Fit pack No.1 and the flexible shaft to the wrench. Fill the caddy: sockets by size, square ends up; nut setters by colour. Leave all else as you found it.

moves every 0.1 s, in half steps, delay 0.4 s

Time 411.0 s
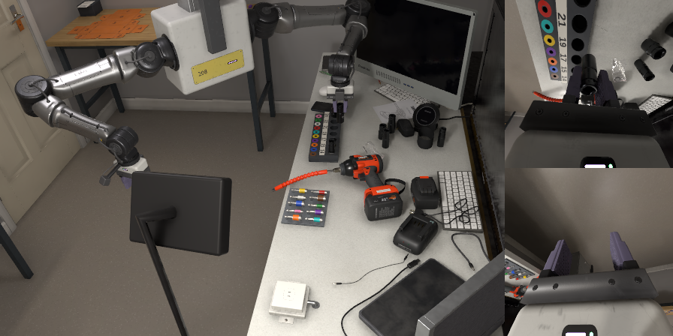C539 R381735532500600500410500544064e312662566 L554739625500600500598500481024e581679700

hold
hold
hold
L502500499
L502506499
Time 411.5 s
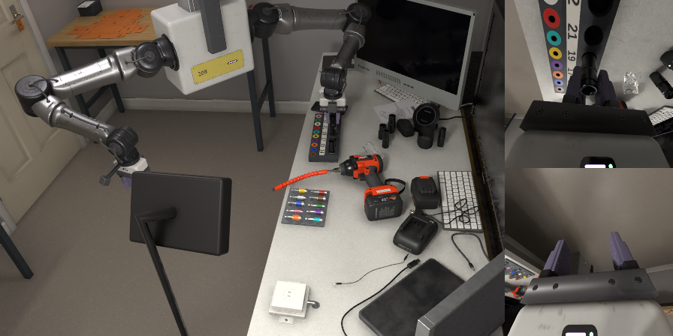C539 R381735532500600500410500544064e312662566 L549752626500600500598500481024e581683697

L500510497
L500510497
L500510500
L500510500
L500510500
L500510500
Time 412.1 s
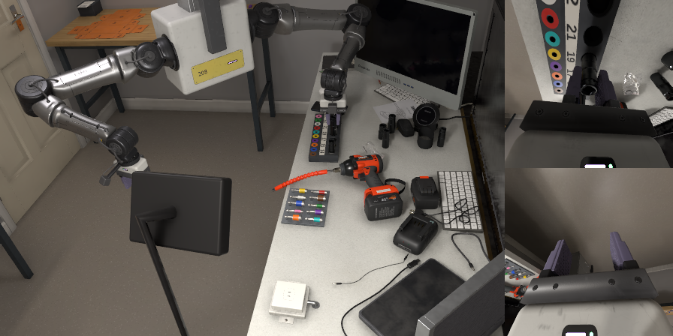C539 R381735532500600500410500544064e312662566 L549753626500600500598500481024e581684697

L500510500
L502510499
L502510499
L500510500
L500508500
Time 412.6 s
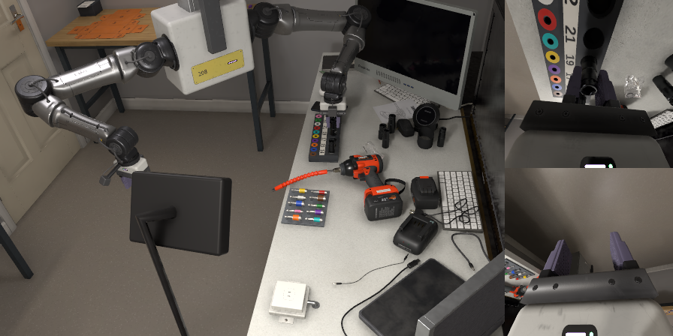C539 R381735532500600500410500544064e312662566 L549756626500600500598500481024e581685696

L500504500
L500504500500500500511
hold
hold
hold
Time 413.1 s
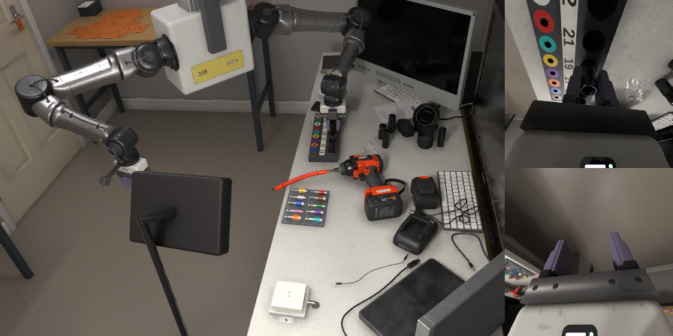C539 R381735532500600500410500544064e312662566 L549759626500600500598500481024e581686696

hold
hold
hold
hold
L502480499
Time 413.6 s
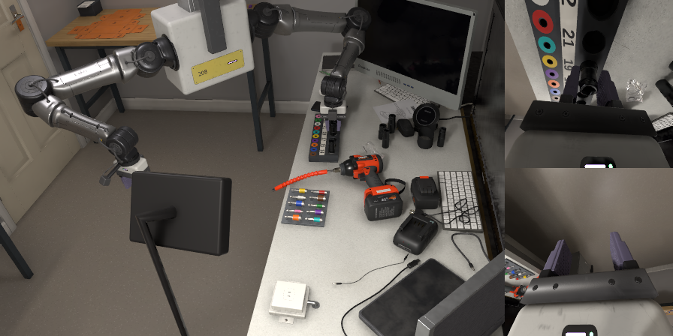C539 R381735532500600500410500544064e312662566 L549760625500600500598500481034e581687696

L504456499
L519436495499492498500
L538432489499482498500
L564448483496472498500
L586470478495466497500
L595488476495464497500
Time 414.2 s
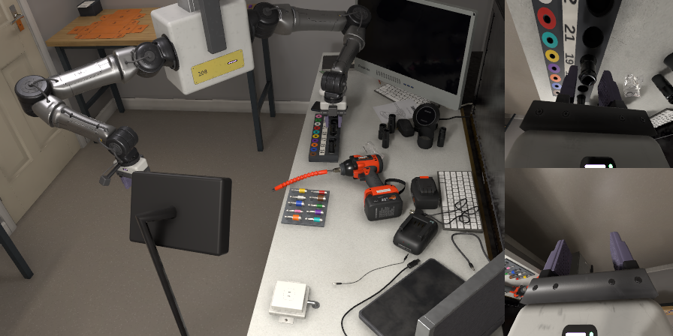C539 R381735532500600500410500544064e312662566 L550754625500600500598500481035e581685697

L599496475495464497500
L600498474495464497500
L600498474493464498500
L600500474493464495500
L600500474493464495500
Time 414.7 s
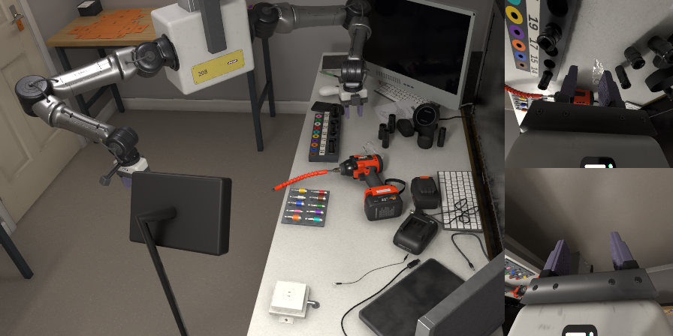C539 R381735532500600500410500544064e312662566 L570744620503600497600498509035e581679700

L598500474495464497500
L599500475495464497500e506504466
L600500474493464495500
L600500474493464495500
L600502474495464497500
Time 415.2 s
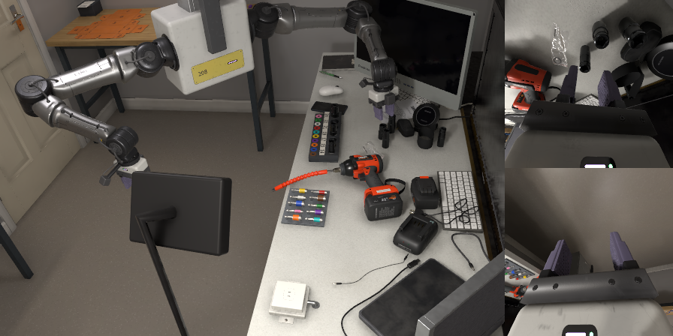C539 R381735532500600500410500544064e312662566 L597744613507599493591497542035e582680696

L600502474495464497500
L600500474495464494500
L597500476495464494500
L586508478495468497500
L567516481496474498500
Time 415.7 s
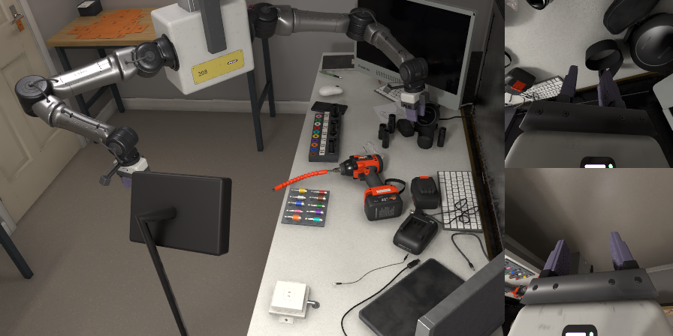C539 R381735532500600500410500544064e312662566 L624744607512599491572498570035e584683685

L539528488497480497500
L518532493499486496500
L504524499500492497500
hold
hold
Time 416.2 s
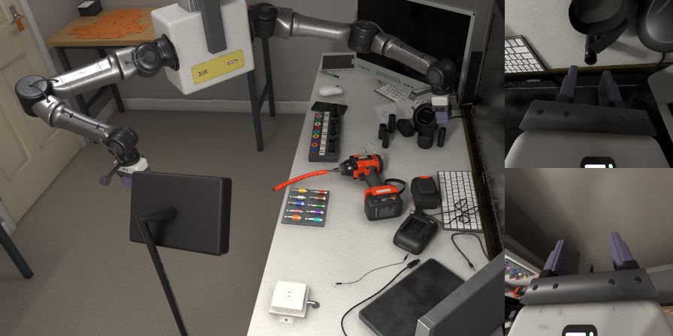C539 R381735532500600500410500544064e312662566 L646746601517598490549500587035e582687665

hold
L500516500
L500532500
L500542500
L500542500
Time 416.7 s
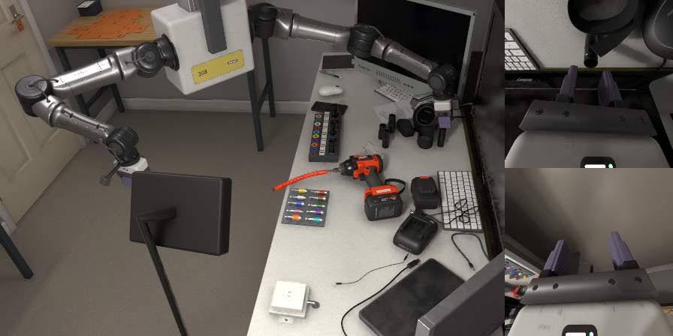C539 R381735532500600500410500544064e312662566 L647750601519598491544500590035e581689661

L500534500
L498524501
L500512500
hold
hold
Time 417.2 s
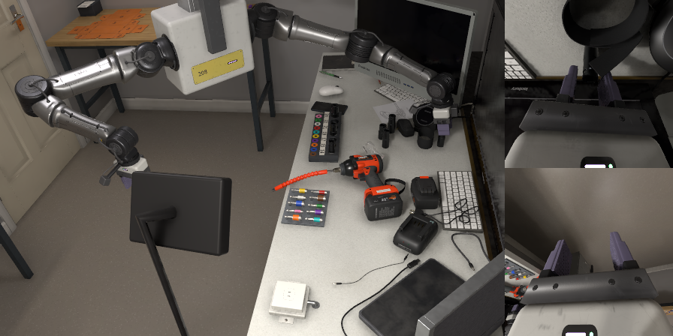C539 R381735532500600500410500544064e312662566 L647759601518598491544500590035e580692658

L500500500499500498473
hold
hold
hold
hold
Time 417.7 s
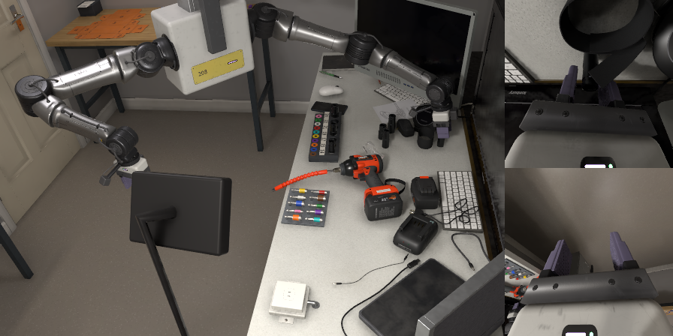C539 R381735532500600500410500544064e312662566 L647761601519598491544500590035e579694656

hold
hold
hold
hold
hold
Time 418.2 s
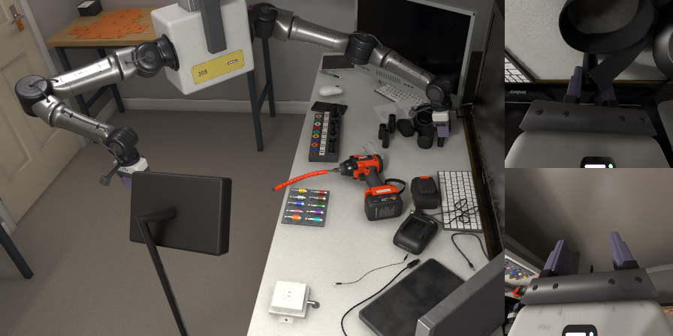C539 R381735532500600500410500544064e312662566 L647761601519598491544500590022e579694657

L500482500
L502460499
L504438499e515468518
L506426501e517460520
L504416499e515458521
L500414500
L496428501501502502500
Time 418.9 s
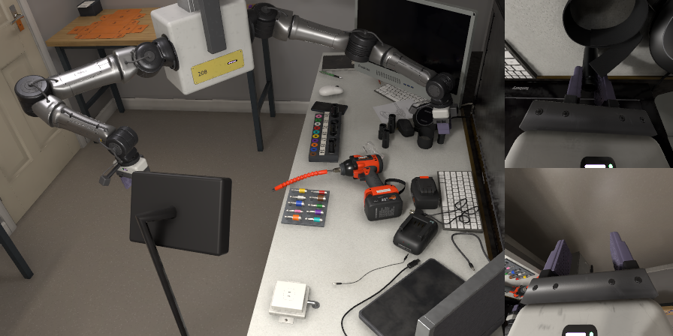C539 R381735532500600500410500544064e312662566 L647756601519598491544500590022e580692659

L487450500501504502500
L463476499500512500500
L439494501500520500500
L416502505498528501500
L402500504498534501500
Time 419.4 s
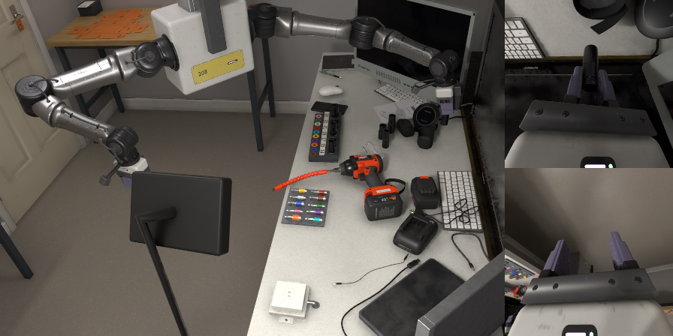C539 R381735532500600500410500544064e312662566 L647736601519598491545500589022e583682665

L395500501500536500500
L393500503501536502500
L393500503500536503500e497488544
L393500503500536503500e498486535
L393500503500536500500
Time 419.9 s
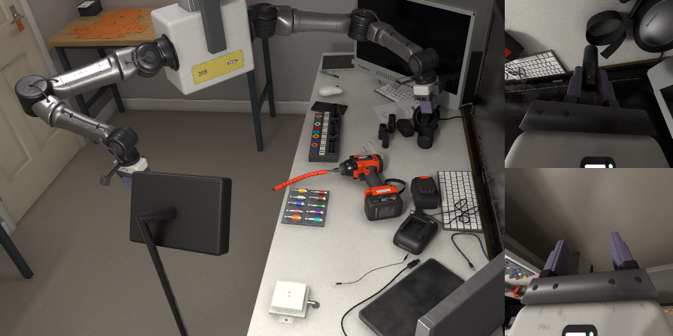C539 R381735532500600500410500544064e312662566 L627734602517598486564500577022e584681679

L393502503500536500500
L393502503498536501500
L392500501500538503500
L393500503501538502500
L393500503500536500500
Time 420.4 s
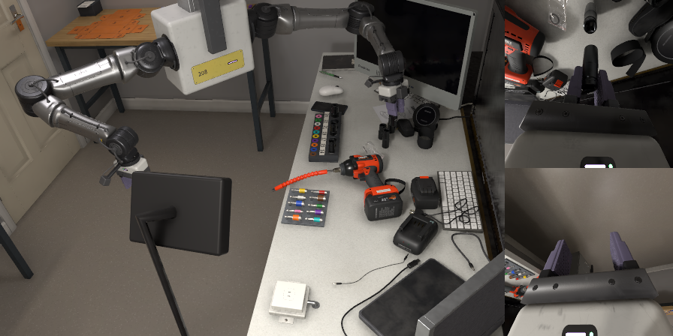C539 R381735532500600500410500544064e312662566 L599734602512598482585499552022e584679691

L393500503500536500500
L393504503500536500500
L399516503501536502500
L406532503501534502500e501520473
L429554502500534500500
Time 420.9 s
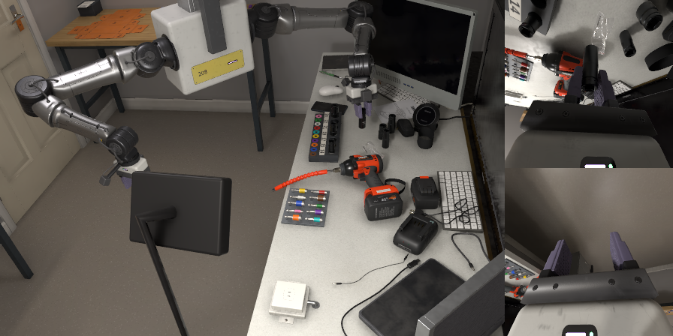C539 R381735532500600500410500544064e312662566 L570734603505598479598499521022e583679693

L454570501498530501500
L476564502500522503500
L491546502500512500500
L500524500
hold
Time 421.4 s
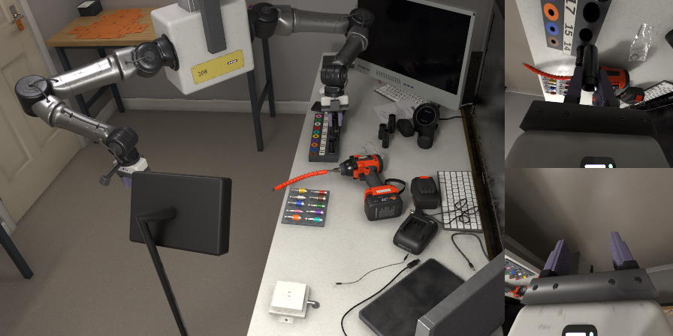C539 R381735532500600500410500544064e312662566 L547743604498598479599499489022e583684687

L502498499500500500500
hold
hold
L500504500
L501508502
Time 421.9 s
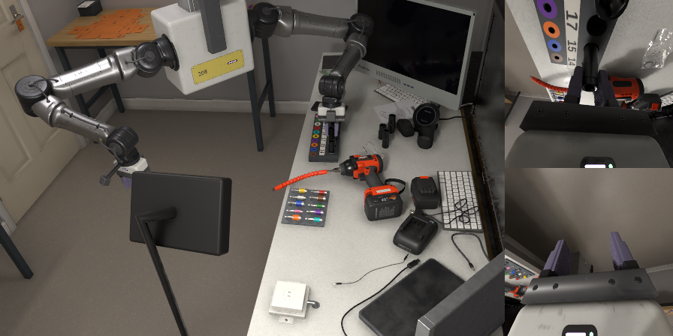C539 R381735532500600500410500544064e312662566 L545752604496598479598500481022e582689686

L501510502
L500510500
L500512500
L500512500
L500510500
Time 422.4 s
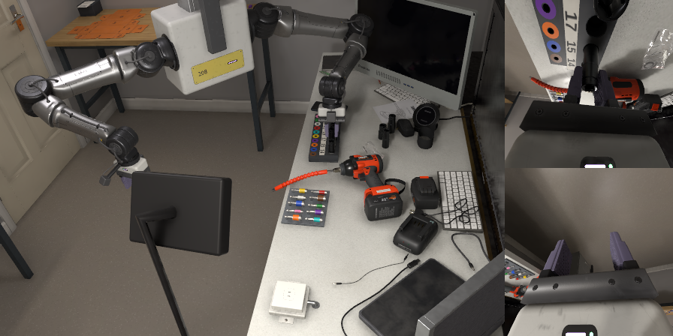C539 R381735532500600500410500544064e312662566 L545753604496598479598500481022e582690686

L500510500
L502510499
L502510499
L500510500
L500510500
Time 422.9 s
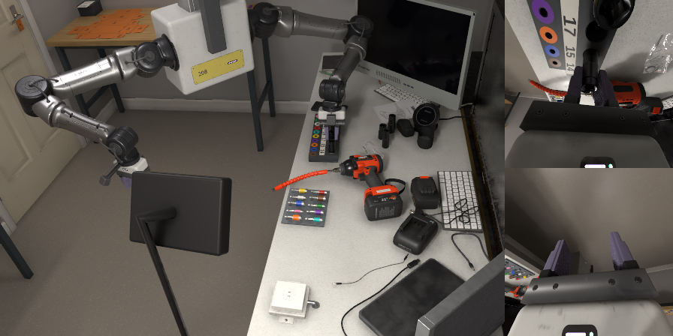C539 R381735532500600500410500544064e312662566 L545756604496598479598500481022e581691685

L500506500
L500504500500500500511
hold
hold
hold
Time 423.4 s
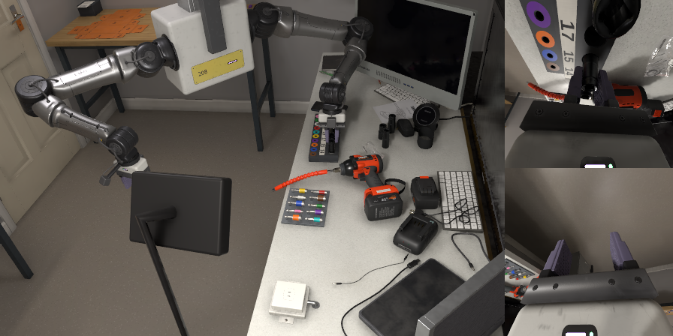C539 R381735532500600500410500544064e312662566 L545759604496598479598500481022e581692685

hold
hold
hold
hold
L500482500
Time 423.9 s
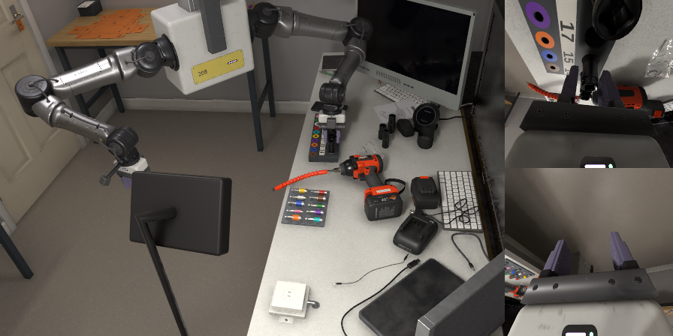C539 R381735532500600500410500544064e312662566 L545759604496598479598500481033e581693685

L500462500
L500444500
L500436500
L500442500
L500458500
L500480500
hold
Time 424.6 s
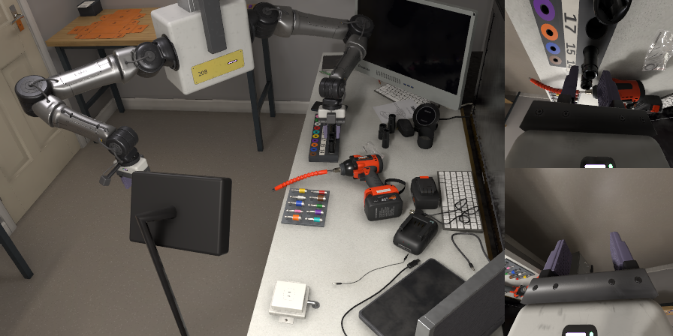C539 R381735532500600500410500544064e312662566 L545752604496598479598500481033e582690686

L500500500
hold
B500499501
B502498508
B505495520
B508492535
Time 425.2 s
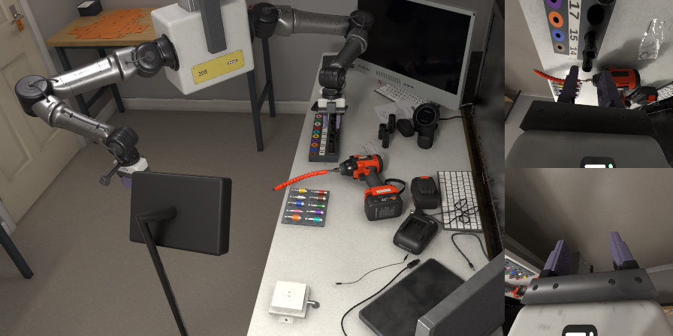C539 R381735532500600500410500544064e312662566 L545743604496598479598500481033e583686687

B511489549
B513485560
B515482568
L499500498 B516481572
B514480573
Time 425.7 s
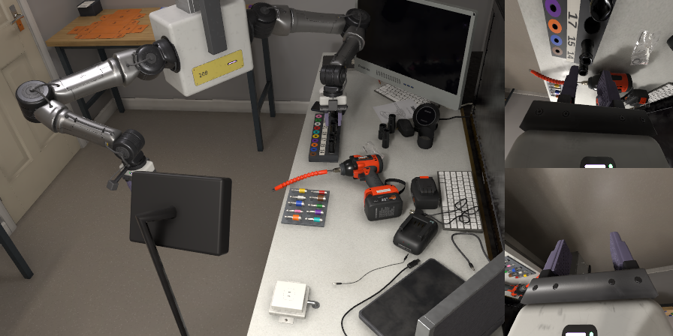C539 R389735525500600500407500538064e316662556 L548743609498598478599500488033e580686692

B512479571
B511480567
B509483560
B506486549
B504489536
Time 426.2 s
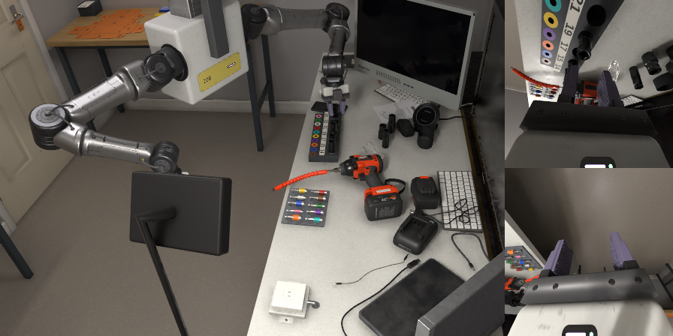C539 R421735505500600500401500513064e341662518 L552743627503598478599500514033e563686715

B502493522
hold
hold
hold
hold
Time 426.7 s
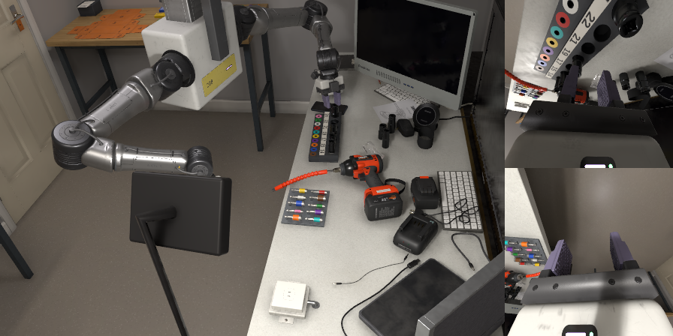C539 R443735496500600500400500494064e366662492 L550743641507598479595500532033e543686730

hold
L517502496501500502507
L539506494504500502500
L564508489507500502500
L578510485508500504500
